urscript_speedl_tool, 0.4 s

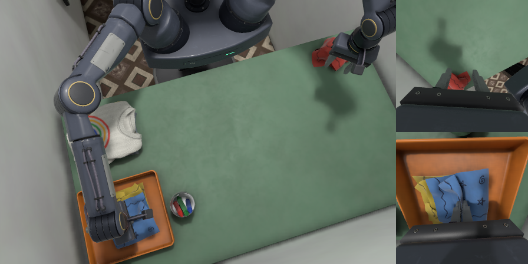R -221 951 -40, 0 100 0, 35 0 -93, 3. L 424 812 419, 0 100 1, -92 0 39, 50. Base. Camera 984, 0 97 25, 100 0 0

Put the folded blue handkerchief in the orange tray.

speedl(in_tool([0.001, 0.004, 0.018, 0.00, 0.00, 0.00]), a=5) # right
rq_move(247) # right
speedl(in_tool([0.000, 0.000, 0.000, 0.00, 0.00, 0.00]), a=5) # left
rq_move(139) # left
set_base([0.000, 0.000, 0.000])
